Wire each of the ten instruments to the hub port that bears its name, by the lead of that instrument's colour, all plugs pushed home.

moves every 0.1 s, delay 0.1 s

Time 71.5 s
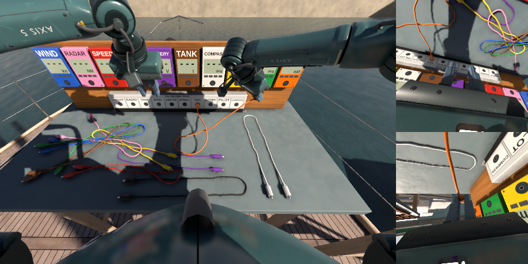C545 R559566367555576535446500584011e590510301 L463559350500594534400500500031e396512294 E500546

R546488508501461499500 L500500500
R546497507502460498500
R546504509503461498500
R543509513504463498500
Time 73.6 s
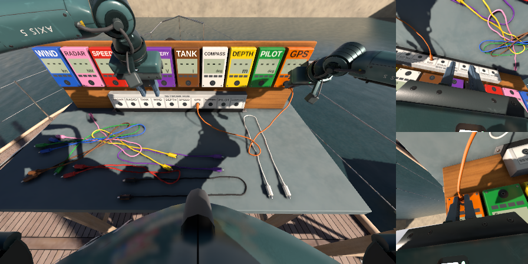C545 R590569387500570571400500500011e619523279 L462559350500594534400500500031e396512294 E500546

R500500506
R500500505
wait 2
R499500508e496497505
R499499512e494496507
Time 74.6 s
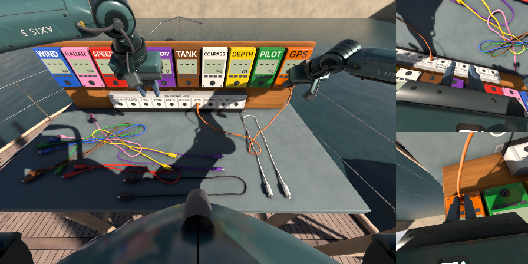C545 R590569389500572570400500501012e617522282 L462558350500594534400500500031e396512295 E500546

R499498510
R499498512
R499498513
hold
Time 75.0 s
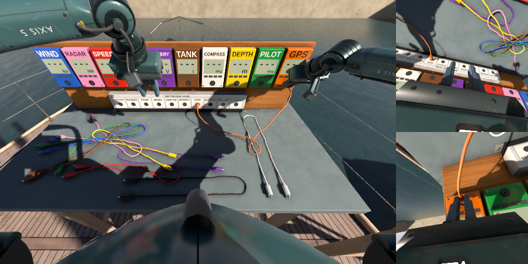C545 R590569389500572569400500501012e617522283 L462558350500594534400500500031e396512295 E500546

hold
R499499507
R499499501504500500510
R499500501
R499500501
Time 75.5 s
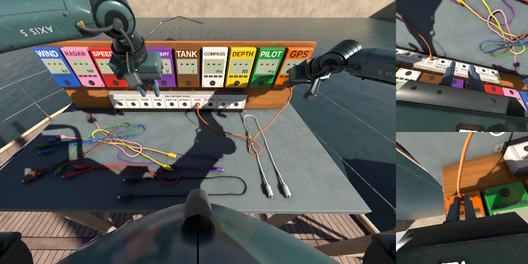C545 R590569388500571571400500501018e618522281 L462559350500594534400500500031e396512294 E500546

hold
R501500499
R500501498
R500502497501499500500
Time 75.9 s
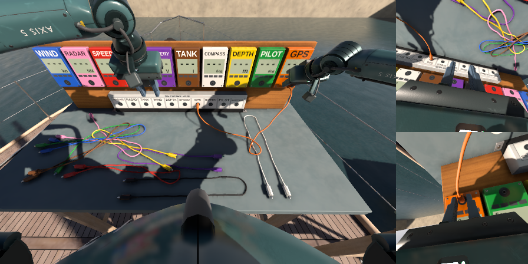C545 R590569388500570571400500501022e618523280 L462559350500594534400500500031e396512294 E500546

R500503497502499500500
R500504497502500500500
hold
hold
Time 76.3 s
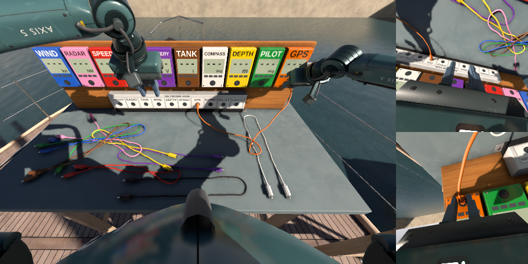C545 R590570387500568573400500500022e619524279 L462559350500594534400500500031e396512294 E500546

hold
R500500500500500500478
hold
hold
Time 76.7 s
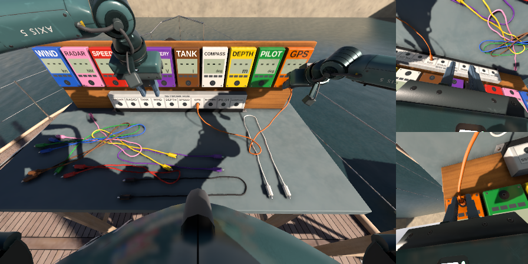C545 R590570387500568573400500500014e619524279 L462559350500594534400500500031e396512294 E500546

hold
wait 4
R499499503
R499499507501500500500
R500499509504500500500
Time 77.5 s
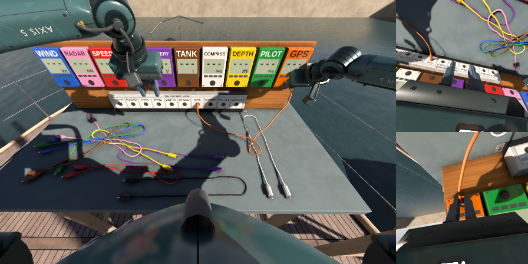C545 R590570387500569573400500501012e619523280 L462558350500594534400500500031e396512295 E500546

R500499511506499500500
R500499511
R500499512
R500498512499500499500
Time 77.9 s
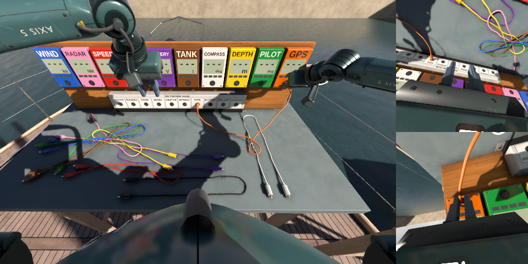C545 R590571388500566575400500501012e619524280 L462558350500594534400500500031e396512295 E500546

R500498512496500500500
R499497513495500500500
R499497514497500500500
hold
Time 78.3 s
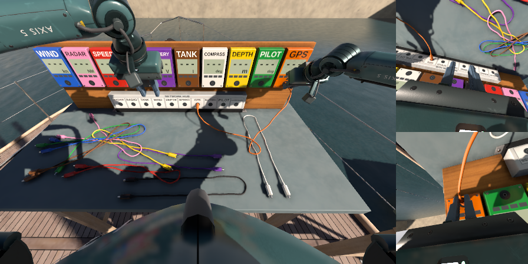C545 R590570388501573568400500501012e617522283 L462558350500594534400500500031e396512295 E500546

hold
R499498515507499500500
R499498515509499500500
R499498514508499500500
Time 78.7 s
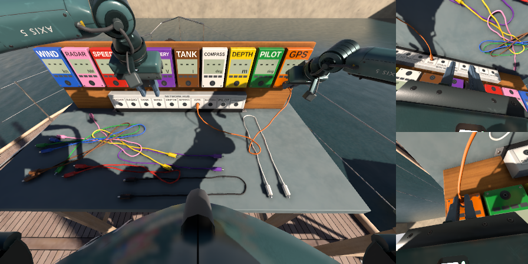C545 R590570388501572569400500501012e618523282 L462558350500594534400500500031e396512295 E500546

hold
hold
R499499508
R499499502504500501519e502498497
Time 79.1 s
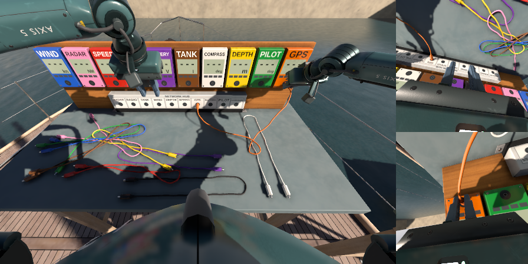C545 R590570388501570571400500501012e618523281 L462558350500594534400500500031e396512295 E500546

R499499501
R499501500501499500500
hold
R501499499 L499501500500501500489
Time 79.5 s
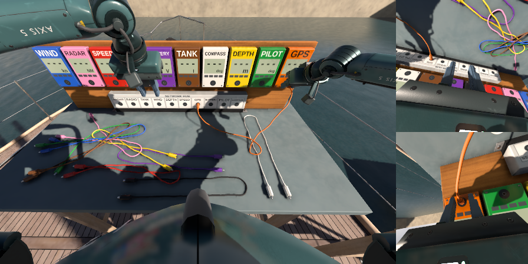C545 R590570388500568573400500500031e619523280 L462559350500594534400500500031e396512294 E500546

R501491496 L494507502499502500500
R501480490 L487516504498503500500
R500465477497500500500 L476530508497505501500
R501456464493501500500 L467542511496507501500
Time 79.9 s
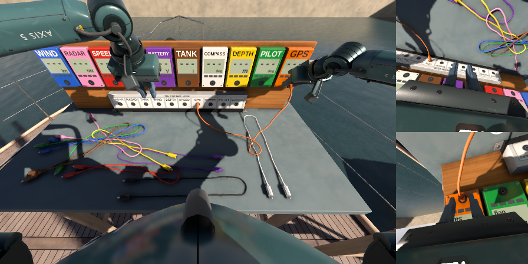C545 R590565385500569573400500500031e621521276 L459563351501595532400500503020e393516293 E500546

R500463448488500500500 L460550513496508500500e480524489
R500479438483500500500 L459551513497508500500e481524488
R501495439483499500500 L464545512498508501500e486521491
R501505449486499500500 L470538510498507501500e490517493
